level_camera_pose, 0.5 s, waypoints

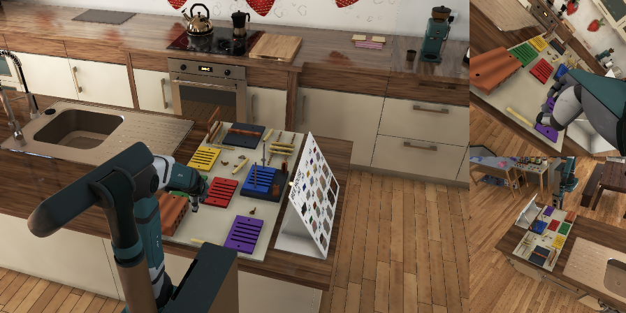R -145 1029 1108, -3 100 -3, 30 4 95, 9, tips 18 30 106, 18 64 107, 7 44 74. Base. Camera 1227, -1 59 81, 100 2 0
R464757527497600497530504595009t500500500i500500500m500500500 B500500500

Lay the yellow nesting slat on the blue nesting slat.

R464805528496600498530503595009i500499500m500501500
